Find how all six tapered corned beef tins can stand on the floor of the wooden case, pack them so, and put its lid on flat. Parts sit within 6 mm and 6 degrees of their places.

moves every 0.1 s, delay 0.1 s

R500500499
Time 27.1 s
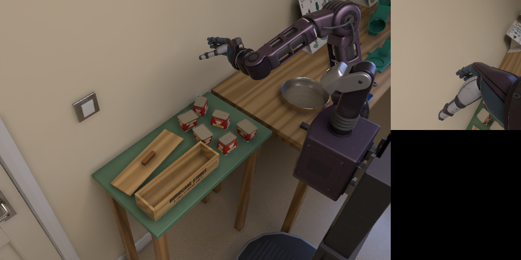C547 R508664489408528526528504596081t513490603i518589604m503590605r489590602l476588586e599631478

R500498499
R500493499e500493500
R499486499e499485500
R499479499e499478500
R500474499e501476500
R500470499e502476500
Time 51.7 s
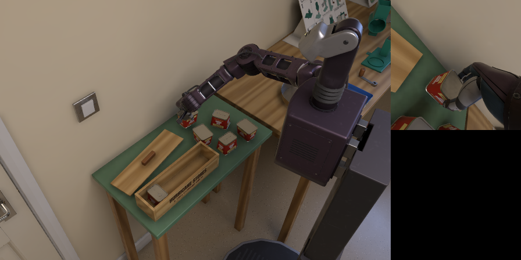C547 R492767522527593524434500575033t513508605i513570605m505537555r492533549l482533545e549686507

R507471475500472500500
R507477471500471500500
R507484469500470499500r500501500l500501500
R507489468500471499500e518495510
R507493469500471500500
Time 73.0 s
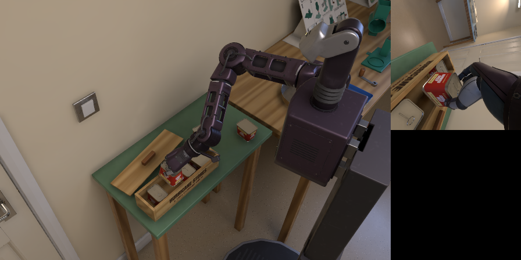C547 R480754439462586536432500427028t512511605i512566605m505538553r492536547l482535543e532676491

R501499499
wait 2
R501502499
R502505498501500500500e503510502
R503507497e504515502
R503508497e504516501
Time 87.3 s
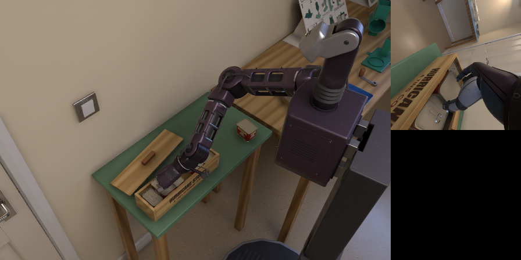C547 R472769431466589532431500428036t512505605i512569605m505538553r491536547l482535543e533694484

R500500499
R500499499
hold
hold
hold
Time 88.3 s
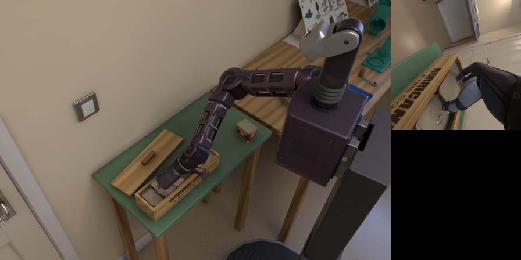C547 R472769431466589532431500428039t512503605i512571605m505538553r491536547l482535543e533696483

R501499500t500493500i500512500m500500505r500500503l500499504
R505492504t500497500m500500505r500499503
R511485509i500501500m500500505r500498506
R521484519500501500500m500499504l501499503e512487527
R531488528m500499504r500500503e524495536
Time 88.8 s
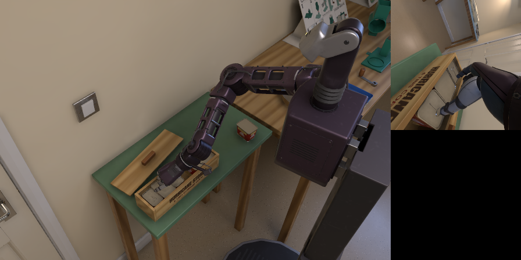C547 R475765434466589532431500428051t512496605i512583605m505537559r491535552l481534546e534694487

R540493536500501500500r500500502l501499502e537502543
R545496541500502500500e544502544
R546499543500502500500l500500501e547499541
R547500543500502499500l500500501e549494538
R547500542500502499500e552493534
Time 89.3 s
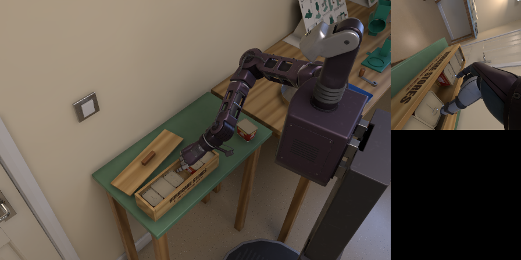C547 R495763453467589532429499430050t512497605i512582605m505536562r491534555l482533549e552692506

R545500541500502499500e555493529
R546500542500502500500e558490525
R546500542500502500500
R546500542500503499500
R546501542
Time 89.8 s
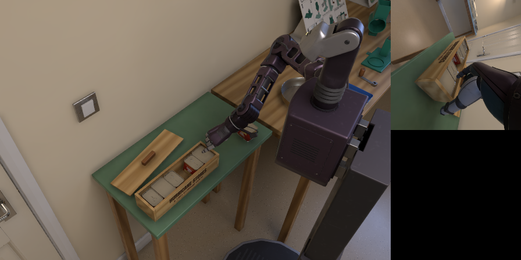C547 R519763475468589533427499432050t512497605i512582606m505536562r491534555l482532550e580688521

R545500542500502499500
R546500542500502500500
R546501542500502500500
R545503541501502499500
R539506537
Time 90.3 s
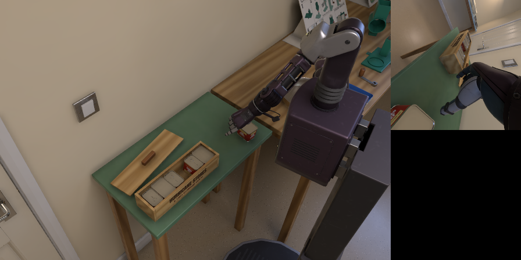C547 R542763497470589534424499435050t512497605i512582606m505536562r491534555l482532550e612680523

R531509530500501500500
R522512521500501500500
R514513513
R505509505
hold
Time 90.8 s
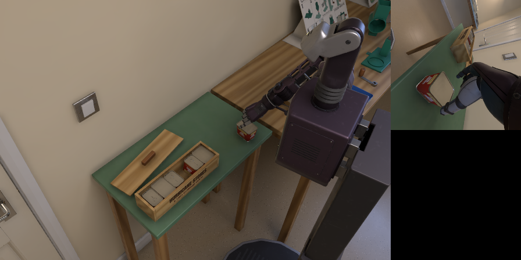C547 R555768509471589535423500436050t512497605i512582606m505536562r491534555l482532550e627678518

R498500499
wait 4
R498499499
hold
R498499499
hold
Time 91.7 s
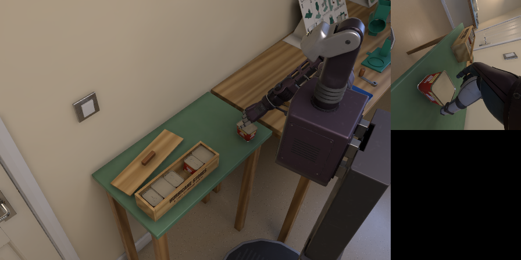C547 R554769509471589535423500436050t512497605i512582606m505536562r491534555l482532550e627679518

hold
hold
R499507499t500504500i500496500
R499514499
R499514499i500496500
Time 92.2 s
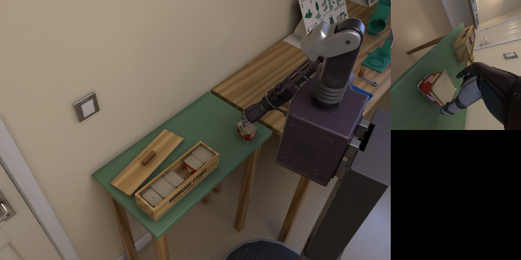C547 R554772509471589535423500436045t512499605i512579606m505536562r491534555l482532550e626681518

R499508500t500503500i500497500
Rt500503500i500497500
R499501499i500497500
Rt500503500i500497500
Ri500497500
Rt500503500i500497500
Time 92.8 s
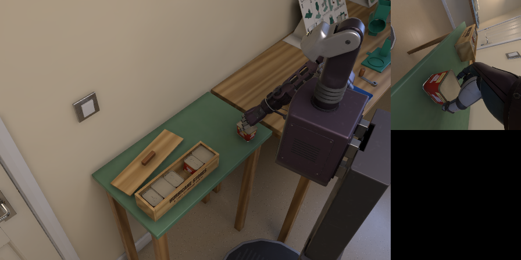C547 R554774509471589535423500436039t512504605i512574606m505536562r491534555l482532550e626684518

Rt500498500i500496500
Ri500501500
Rt501506500i501494500m500500499
Rt501516499i502486499m500500497r500500498l501501498
Rt501522498i502479497
Rm500500497r500500498
Rt501522497i501478496m500500497r500500498l500500498
Rr500500498
R499494499i502478497m500500497r500500498l500500498
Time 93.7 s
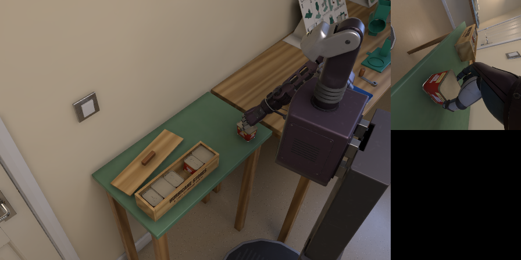C547 R554774509471589535423500436034t513506605i513570605m505536558r492534553l482533547e626684518

R499485499r500500498l500500498
R498475498
R495470495500499500500m500500498r500500498l500501498
R494468494
R485465487500499500500m500501498r500501498e502484501
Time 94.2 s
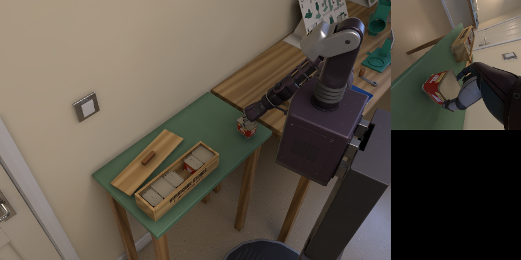C547 R554766509471589535423500436034t513507605i513570605m505537555r492534550l482533545e627677518

R475463478500499500500e496492502
R466469467500497499500e480498508
R459479461e462507512
R454490458500497500500r500501499l500501499
R452496457500497501500
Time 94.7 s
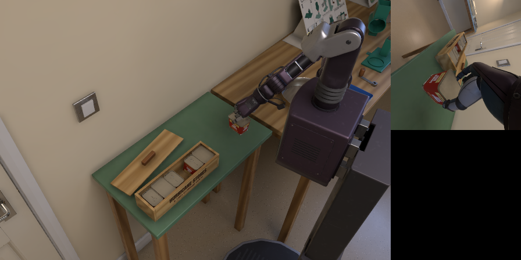C547 R541751497470589534425501433035t513507605i513570606m505537553r492535548l482534544e620674522

R453498457500497501500
R454499457499497500500
R454499457500497500500
R454499457500497501500e435513489
R454499456
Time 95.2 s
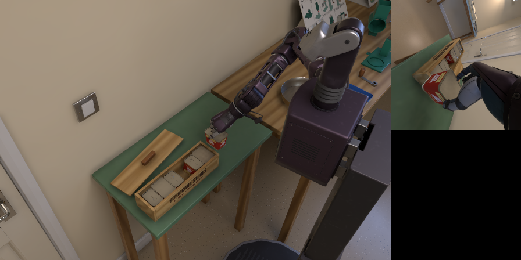C547 R517750476469589532429501430035t513507605i513570606m505537553r492536547l482535543e587683524

R455498457500498501500
R459500460500498500500
R464500465500498500500
R472502472
R480504479e476504484
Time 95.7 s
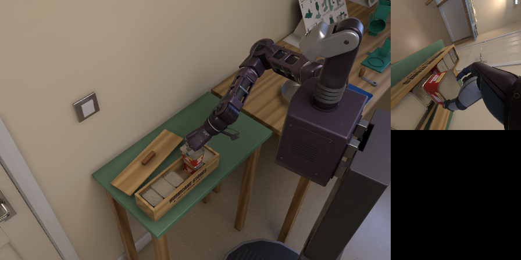C547 R496751456468589531431501427035t513507605i513570606m505537553r492536547l482535543e559688513

R489504488
R496501494
R500499498
hold
hold
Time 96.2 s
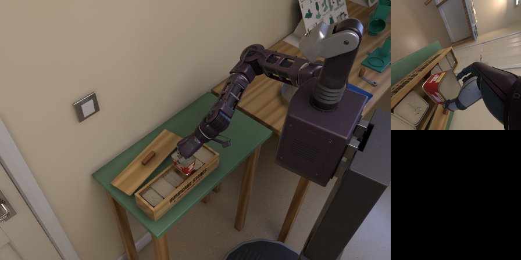C547 R490752451467589531432500427035t513507605i513571606m505537553r492536547l482535543e552689508

hold
hold
hold
R502500498
hold
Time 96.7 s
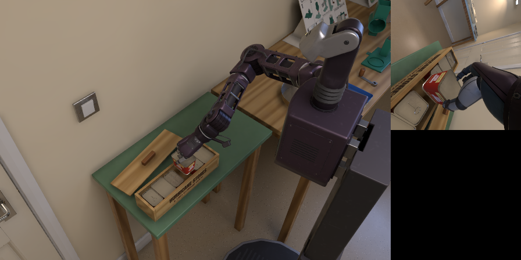C547 R490752451467589531432500427035t513507605i513571606m505537553r492536547l482535543e552689508

hold
hold
R499501499
R499504499499500500500
R499509499
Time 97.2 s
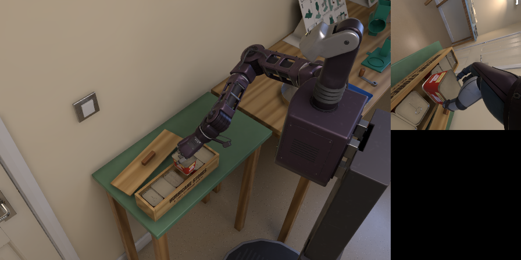C547 R490753451467589531432500427035t513507605i513571606m505537553r492536547l482535543e553690508

R500515499
R500521499
R500524499
R500522498
R501518498
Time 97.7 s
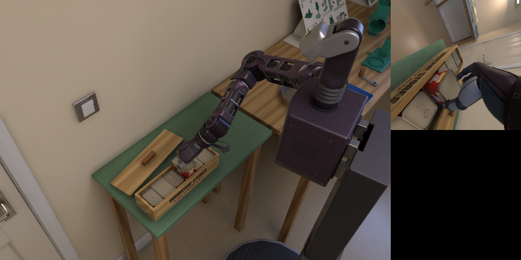C547 R490761451467590530432500427035t513507605i513571606m505537553r492536547l482535543e554696507

R501514498
R501510499
R500505499
R500502499
hold
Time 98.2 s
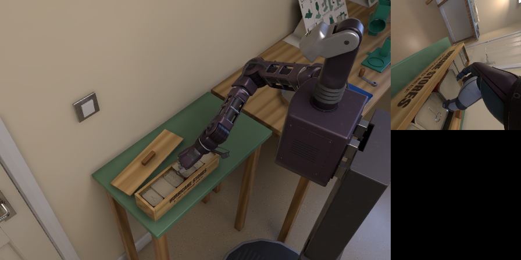C547 R490769451467590530432499427035t513507605i513571606m505537553r492536547l482535543e555701505

hold
hold
R500500498t501511499i500489499
R500501499t499500500i500499500
Rt500498500i500502500
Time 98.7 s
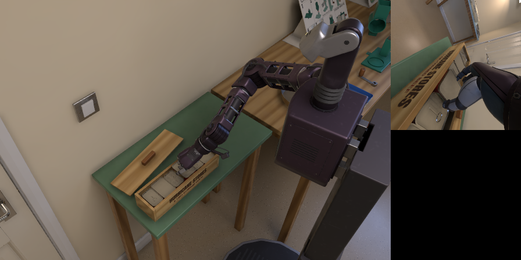C547 R490769451467590530432499427035t513506605i513571605m505537553r492536547l482535543e555701505

Rt499496500i500504500
Rt500491500i500511500m500499502r500500501l500500501
R500498499t500486499i500516499m500500505r500499504l501497503
R497490500m500499506r500499503l500499503e496490503
R492481503m500500505r500498505l501498505e493481505
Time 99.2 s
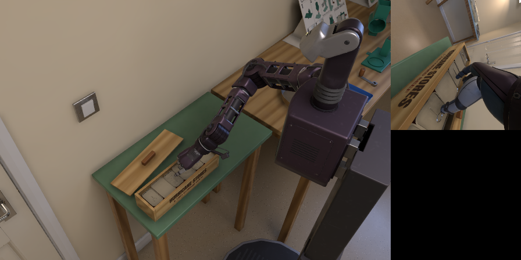C547 R490769451467590530432499427051t513496605i513582605m505537555r492536549l482535544e555701505

R480477511501498501500m500500504r500499504
R467480520502496501500m500500503r500499504l500499503
R456488527502494501500r500500502
R450496531502493501500l500500501
R448506532502493502500r500500501
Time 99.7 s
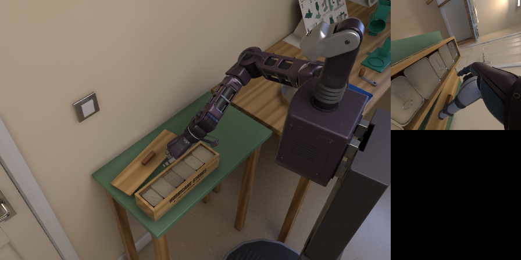C547 R478760458465589530435500424060t513490603i513588604m505536562r492534555l482532549e549689505

R450515531502493502500
R461525524501495502500l500500501
R472529517501496503500
R485528508501498502500
R494522503
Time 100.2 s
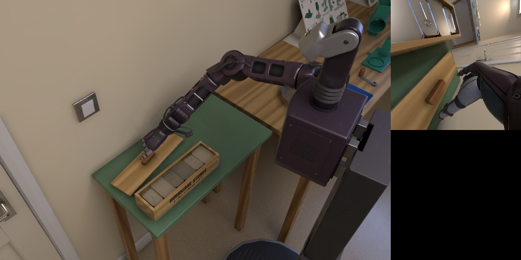C547 R456769472459587528444500417060t513490603i513588604m505536562r492534556l482532550e533684490

R499513500
hold
hold
hold
hold
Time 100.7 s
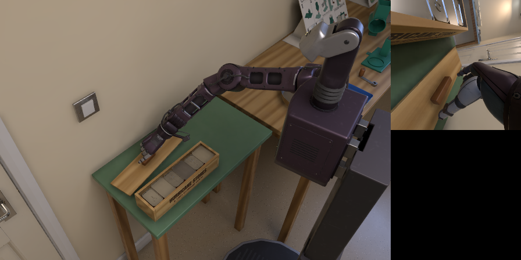C547 R454775473458586528444500417060t513490603i513588604m505536562r492534556l482532550e531690484

R501508499t499504501i499491501e502510497
R501515499e503518493
R501517499t500504501i500492501e503520490
R501514499t500506500i500494500e502516490
R501509499i500499500e501510493
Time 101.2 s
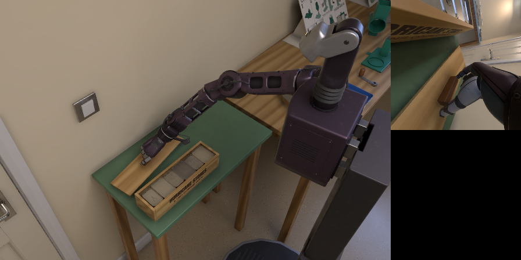C547 R454781473458587528444500417051t513494604i513580605m505536562r492534556l482532550e532695482

Rt500505500e500504497
Ri500495501
Rt501511502i501486501m500500499r500500498l501501498
Rt501519501i502478499m500500497
Rt501523501i502477499r500500497
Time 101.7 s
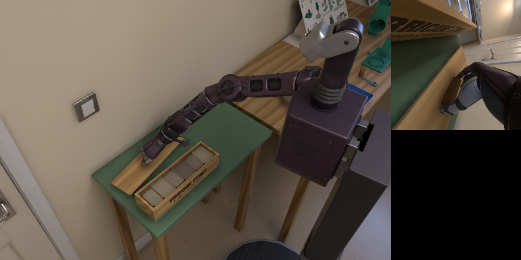C547 R454782473458586528444500417046t513498605i513577606m505536561r492534555l482533549e532698480

Rm500500497l500500498
Rt501524500m500500497r500500498
Rt501523500r500500498l500500498
Rm500500497r500500498l500500498
hold
Rm500500498r500500498l500501498
hold
Rm500501498r500500498l500501498
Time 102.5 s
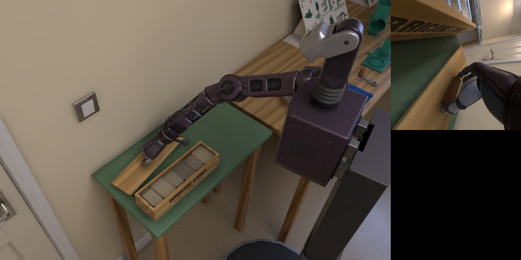C547 R455782473458586528444500417044t513499605i513576605m505537555r492534549l482534545e532698480

hold
R500495499
R500487499r500501499l500501499
R500475498
R502464497501502501500
R508455492501504502500
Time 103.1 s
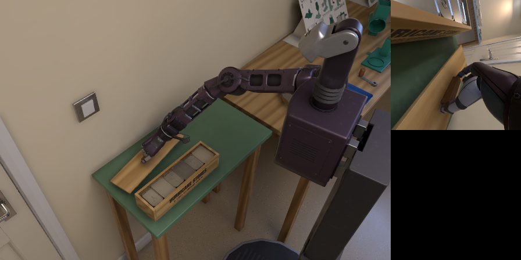C547 R454776473458586528444500417045t513499605i514576606m505538553r492534548l482535543e532693484

R516451485500505503500i500477498r499501499e519473539
R525455476500505503500e523484535
R534466467501505503500
R540480461501505503500
R543491459501505503500
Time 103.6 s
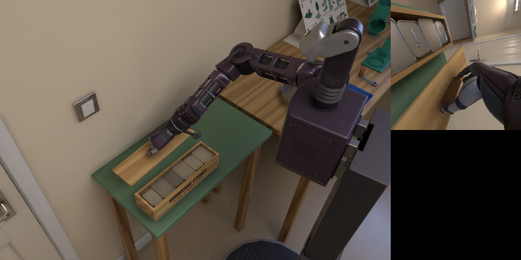C547 R466756463457584534437499423045t513499605i512576605m505538553r491535547l482535543e542683501

R540497461501505503500
R535501466501504502500
R528503472e504518495
R520505480e502512496
R512505488500500500500t499522500r500501500e500506497
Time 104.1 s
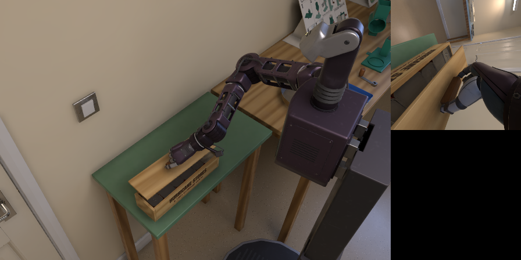C547 R483755447456582537432497427045t514499605i512576605m505538553r491535547l482535543e548695503

R506503494
hold
hold
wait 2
R499504498502499501500
R498509497503499501500t498522500i502478499
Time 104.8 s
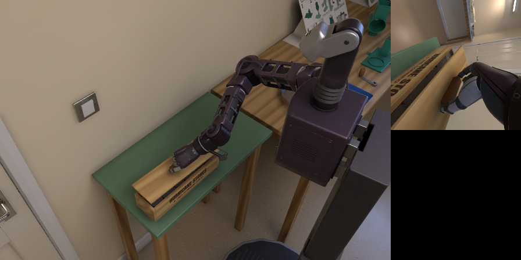C547 R485757446456582537432497427045t514499605i512576605m505538553r491536547l482535543e549697502

R499511497502499501500
R500510498
R501507499
R502505500
R503502502
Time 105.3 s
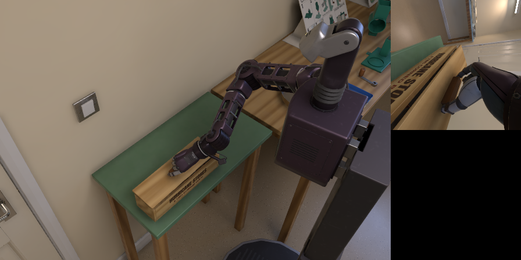C547 R484762445455580539433498426045t512499605i513576605m505538553r491536547l482535543e549700500

R504500503501500500500
R503501501502500499500
R501503499502500498500
R502503497502500498500
R503502497
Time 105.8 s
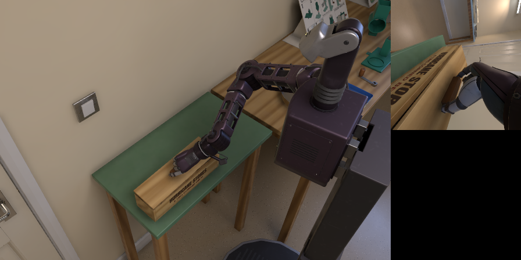C547 R485763446456580540433499426045t512500605i513577605m505538553r491536547l482535543e549700500

R504501495501500499500
R505501494
R503500495499500498500
R500500497497500497500
R498501499496500495500
